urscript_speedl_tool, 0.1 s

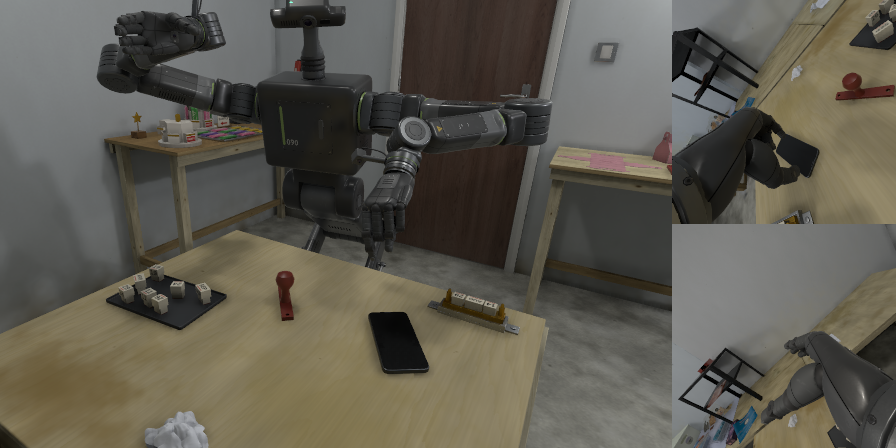R -315 -47 814, 38 13 -92, -92 -3 -39, 96, tips 15 -12 123, 21 106 124, 4 106 125, -13 107 122, -28 104 102. L 91 313 688, 8 97 -23, 53 15 83, 32, tips 15 -14 124, 15 -79 125, 6 -43 74, -10 -41 66, -22 -40 58. Camera 439, 1 36 93, 100 -3 0

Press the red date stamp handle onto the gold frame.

speedl(in_tool([0.000, 0.000, 0.000, 0.00, 0.00, 0.00]), a=5) # right
rq_move(0) # right
set_thumb([0.000, 0.000, 0.000]) # right
set_index([0.000, 0.000, 0.000]) # right
set_middle([0.000, 0.000, 0.000]) # right
set_ring([0.000, 0.000, 0.000]) # right
set_little([0.000, 0.000, 0.000]) # right
speedl(in_tool([0.197, -0.111, -0.014, 0.20, 0.17, 0.00]), a=5) # left
rq_move(169) # left
set_thumb([0.000, 0.000, 0.000]) # left
set_index([0.000, 0.000, 0.000]) # left
set_middle([0.000, 0.000, 0.000]) # left
set_ring([0.000, 0.000, 0.000]) # left
set_little([0.000, 0.000, 0.000]) # left
